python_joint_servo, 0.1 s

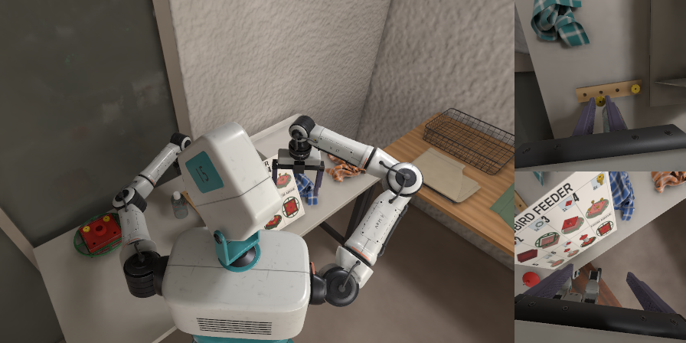R joints 127 36 -101 99 -59 97 -118, 413 -152 299, 0 0 -100, 0 -100 0, 128. L joints 77 31 -66 61 -108 100 -22, 594 277 87, -1 0 -100, -73 -68 1, 24. Torso joints 371. Base. Camera -359 -70 1120, 72 4 -69, 6 -100 0
right.servo_j([2.223, 0.626, -1.760, 1.734, -1.022, 1.688, -2.051])
right.gripper.move(0.128)
left.servo_j([1.350, 0.549, -1.152, 1.057, -1.882, 1.739, -0.382])
left.gripper.move(0.024)
torso.move(0.371)
base.move(0.000, 0.000, 0.000)

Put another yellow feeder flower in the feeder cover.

left.servo_j([1.394, 0.528, -1.163, 0.878, -1.897, 1.710, -0.529])
left.gripper.move(0.017)
